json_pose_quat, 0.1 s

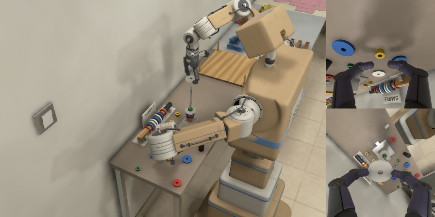R 374 -30 300, 0 0 -100, -77 63 -1, 48, tips 0 -33 132, 0 31 132. L 356 234 34, 27 -32 -91, 76 65 0, 29, tips 0 23 130, 0 -22 130. Base. Camera -219 1226 1275, 40 -66 -64, -87 -50 -2
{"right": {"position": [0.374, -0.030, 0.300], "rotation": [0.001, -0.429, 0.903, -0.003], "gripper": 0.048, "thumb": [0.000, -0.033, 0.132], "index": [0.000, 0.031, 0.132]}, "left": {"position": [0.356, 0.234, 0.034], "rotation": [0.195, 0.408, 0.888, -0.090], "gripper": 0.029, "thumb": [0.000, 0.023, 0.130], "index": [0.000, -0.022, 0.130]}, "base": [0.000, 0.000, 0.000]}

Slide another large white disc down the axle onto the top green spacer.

{"right": {"position": [0.367, -0.016, 0.291], "rotation": [0.001, -0.429, 0.903, 0.000], "gripper": 0.033, "thumb": [0.000, -0.030, 0.131], "index": [0.000, 0.026, 0.130]}, "left": {"rotation": [0.195, 0.408, 0.888, -0.089]}}
